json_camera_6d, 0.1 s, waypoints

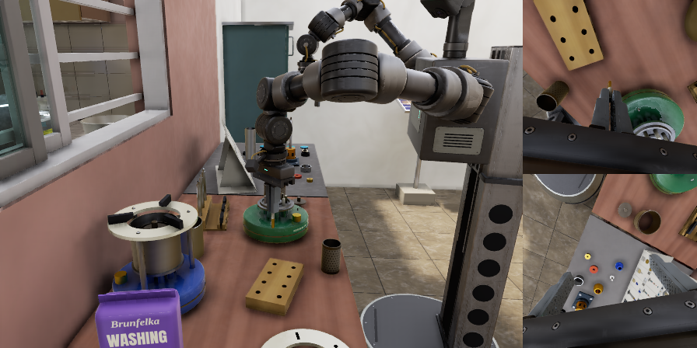R 163 -256 1378, 0 95 32, -80 19 -57, 110. L 30 86 965, 0 95 31, -63 -24 74, 5. Base. Camera 542, 0 -95 -31
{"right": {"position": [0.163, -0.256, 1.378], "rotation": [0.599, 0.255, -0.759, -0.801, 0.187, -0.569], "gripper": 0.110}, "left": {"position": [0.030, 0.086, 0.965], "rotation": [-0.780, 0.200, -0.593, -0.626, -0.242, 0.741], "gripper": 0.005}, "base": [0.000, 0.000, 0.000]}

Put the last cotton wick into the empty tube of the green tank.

{"right": {"position": [0.162, -0.256, 1.379], "rotation": [0.599, 0.254, -0.759, -0.801, 0.186, -0.569], "gripper": 0.110}, "left": {"position": [0.030, 0.035, 1.054], "rotation": [-0.787, 0.202, -0.584, -0.617, -0.248, 0.746], "gripper": 0.000}, "base": [0.000, 0.000, 0.000]}
